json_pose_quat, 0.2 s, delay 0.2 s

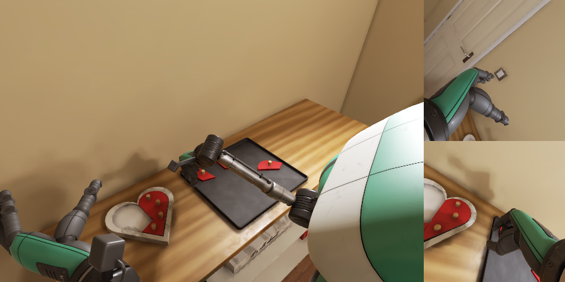R 494 -369 101, -1 -2 -100, 79 -62 1, 14, tips 15 27 124, 15 68 126, 6 43 74, -10 40 66, -21 39 59. L 518 43 439, 61 -79 3, -79 -61 -4, 96, tips 15 12 123, 21 -106 124, 4 -106 125, -13 -107 122, -28 -104 102. Base. Camera 211 227 748, 27 -76 -60, -94 -35 3
{"right": {"position": [0.494, -0.369, 0.101], "rotation": [0.009, 0.899, 0.438, -0.008], "gripper": 0.014, "thumb": [0.015, 0.027, 0.124], "index": [0.015, 0.068, 0.126], "middle": [0.006, 0.043, 0.074], "ring": [-0.010, 0.040, 0.066], "little": [-0.021, 0.039, 0.059]}, "left": {"position": [0.518, 0.043, 0.439], "rotation": [0.304, 0.618, -0.321, 0.651], "gripper": 0.096, "thumb": [0.015, 0.012, 0.123], "index": [0.021, -0.106, 0.124], "middle": [0.004, -0.106, 0.125], "ring": [-0.013, -0.107, 0.122], "little": [-0.028, -0.104, 0.102]}, "base": [0.000, 0.000, 0.000]}

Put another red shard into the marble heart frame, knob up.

{"right": {"position": [0.470, -0.450, 0.101], "rotation": [-0.021, 0.946, 0.317, 0.070], "thumb": [0.015, 0.026, 0.124], "index": [0.015, 0.067, 0.125], "middle": [0.006, 0.043, 0.075]}}
